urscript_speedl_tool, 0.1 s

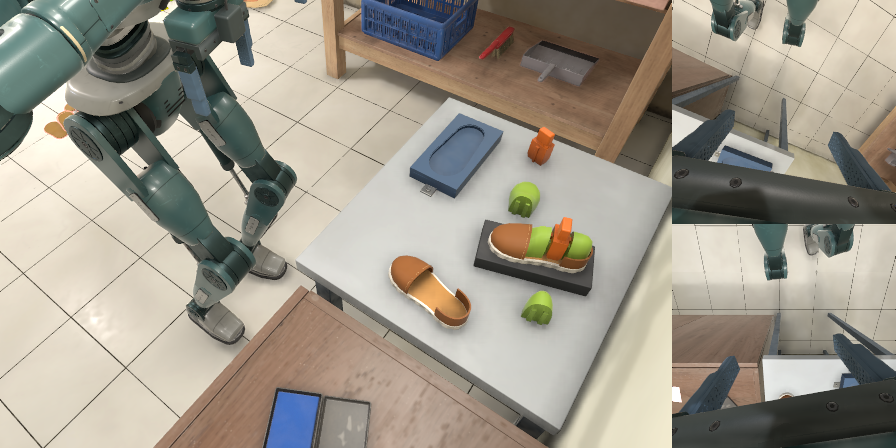R -181 432 596, 0 100 0, 41 0 91, 110. L -55 421 857, 0 100 0, 41 0 91, 110. Base. Camera 675, -4 79 61, 100 5 0

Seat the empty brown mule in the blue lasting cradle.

speedl(in_tool([0.000, 0.000, 0.000, 0.00, 0.00, 0.00]), a=5) # right
rq_move(0) # right
speedl(in_tool([0.000, 0.000, 0.000, 0.00, 0.00, 0.00]), a=5) # left
rq_move(0) # left
set_base([0.121, -0.065, -0.34])
